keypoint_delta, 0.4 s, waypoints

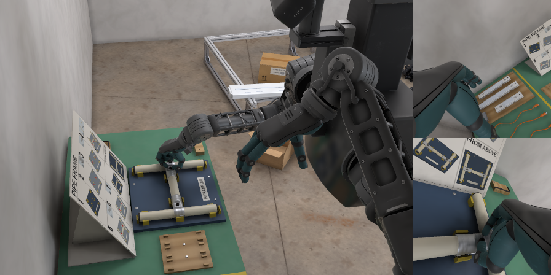R -101 1052 1297, 1 100 1, -92 0 40, 4, tips 17 33 107, 18 61 108, 6 44 72, -10 41 64. L 137 552 695, 0 100 0, 99 0 17, 96, tips 15 12 123, 21 -106 124, 4 -106 125, -13 -107 122. Base. Camera 1848, 1 58 82, 100 -2 0

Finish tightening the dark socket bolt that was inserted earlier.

R499500497496500519504500485t499499500i500499500m500500501r500500501 L500500500 B500500500
